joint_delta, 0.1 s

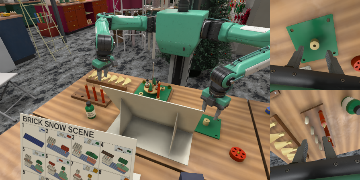R joints 101 25 -102 70 -88 98 -43, 715 -214 185, -2 -26 -97, 100 -7 0, 36. L joints 100 56 -111 97 94 -76 18, 603 357 79, 0 0 -100, 37 93 0, 54. Torso joints 522. Base. Camera 1243 337 606, -69 -44 -57, -52 85 -3

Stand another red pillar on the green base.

R488513493432485487449500 B500500500
